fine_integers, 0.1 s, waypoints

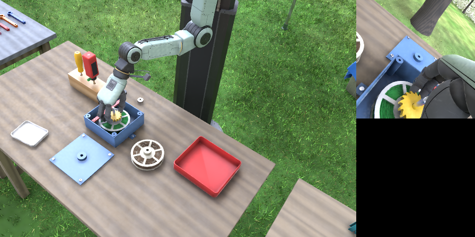R 478 -266 67, 0 -1 -100, 91 -41 0, 48, tips 19 23 148, 31 90 150, 8 90 150, -13 51 67. Camera 1288 113 1021, -67 -10 -74, -22 97 7
47756,-26631,6687,26309,17024,-57,4838,1916,2274,14849,3066,9013,14989,805,9033,14993,-1334,5075,6735

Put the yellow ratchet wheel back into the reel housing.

47720,-26658,6968,26481,17014,-41,5458,1914,1860,14848,3067,9537,14989,805,9554,14993,-1332,5079,6728
